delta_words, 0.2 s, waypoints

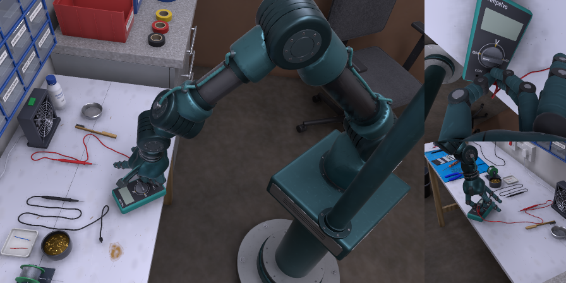R -101 849 550, -11 98 16, -79 -18 59, 0, tips 0 -10 144, 35 88 140, 12 0 144, -12 8 147, -35 88 141. Camera 1654, 7 77 63, 100 -9 0

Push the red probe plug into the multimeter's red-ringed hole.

R left 3 down 2 near 1 tipaway 0t500507497i500500501m500498499r500489495l500501500
